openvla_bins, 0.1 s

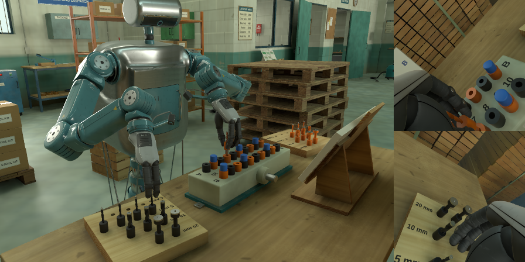R -111 140 746, 1 96 27, 20 27 -94, 28, tips 15 25 124, 24 68 125, 6 68 125. L 93 38 947, 1 96 28, -62 -21 76, 10, tips 15 -33 124, 24 -59 125, 6 -58 125. Base. Camera 1238, -2 -96 -28

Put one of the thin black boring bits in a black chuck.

128 138 131 128 128 128 76 128 128 128 128 128 128 128 128 128 128 130 129 128 128 128 0 128 128 128 128 128 128 128 128 128 128 128 128
